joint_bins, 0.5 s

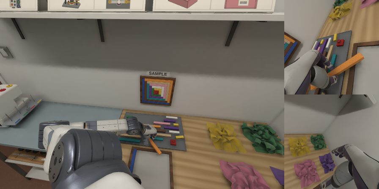R joints 105 10 -74 81 -114 97 -114, 595 35 522, 0 0 -100, 100 0 0, 96, tips 15 -12 123, 21 106 124, 4 106 125, -13 107 122, -28 104 102. L joints -39 53 12 114 37 -38 21, 376 436 63, 4 0 -100, -100 -1 -4, 5, tips 15 -32 124, 16 -60 125, 7 -45 63, -11 -43 56, -22 -42 51. Torso joints 791. Base. Camera 95 75 739, 42 70 -58, 86 -52 0

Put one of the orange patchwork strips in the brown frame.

128 128 128 128 128 128 128 255 128 128 128 128 128 128 128 128 128 128 128 128 128 128 128 144 146 81 149 135 139 97 0 128 128 128 128 128 128 128 128 128 128 128 128 128 128 128 128 128 128 128
